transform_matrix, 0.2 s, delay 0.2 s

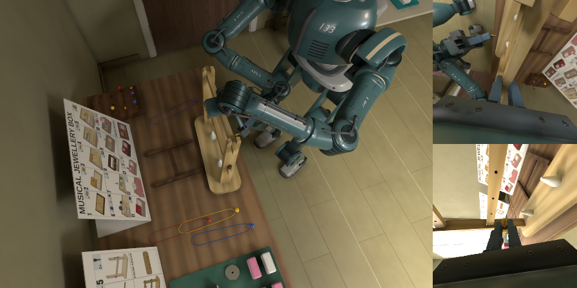R 437 74 148, 97 13 -20, -14 -37 -92, 13. L 509 52 328, -11 -42 -90, 95 -32 3, 14. Base. Camera 796 449 1097, -24 -36 -90, -81 58 -2
right matrix: 0.199 -0.137 0.970 0.437 -0.918 -0.374 0.135 0.074 0.344 -0.917 -0.200 0.148; gripper: 0.013
left matrix: 0.296 0.948 -0.114 0.509 0.851 -0.316 -0.420 0.052 -0.434 0.027 -0.900 0.328; gripper: 0.014
base: 0.000 0.000 0.000

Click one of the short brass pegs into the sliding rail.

right matrix: 0.083 -0.043 0.996 0.481 -0.988 -0.136 0.076 0.106 0.132 -0.990 -0.054 0.170; gripper: 0.000
left matrix: 0.268 0.955 -0.127 0.510 0.866 -0.297 -0.403 0.053 -0.422 -0.002 -0.907 0.312; gripper: 0.000
